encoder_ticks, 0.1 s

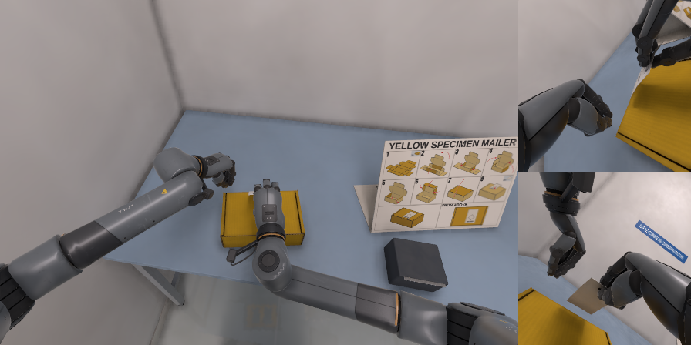R joints 18 30 -71 98 -65 -69 104, 517 -7 965, 76 0 -64, 64 2 76, 0, tips 17 41 122, 24 53 124, 6 54 124, -13 51 121. L joints 25 44 -47 104 35 -44 18, 587 98 926, 12 -9 -99, -78 60 -15, 0, tips 17 -40 123, 24 -51 124, 6 -50 124, -13 -52 121. Torso joints 768. Base. Head 0 50. Camera 127 1 1519, 64 0 -77, 0 -100 0
2250,2394,1244,3160,1304,1265,3234,0,17,41,122,24,53,124,6,54,124,-13,51,121,2331,2550,1516,3234,2450,1552,2251,0,17,-40,123,24,-51,124,6,-50,124,-13,-52,121,768,0,0,2048,2049,2617

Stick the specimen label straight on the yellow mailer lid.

2246,2386,1237,3123,1284,1267,3268,0,18,50,119,23,47,122,6,51,123,-13,51,121,2331,2550,1516,3234,2450,1553,2251,0,18,-42,122,24,-49,124,6,-49,123,-13,-52,121,768,0,0,2048,2048,2617
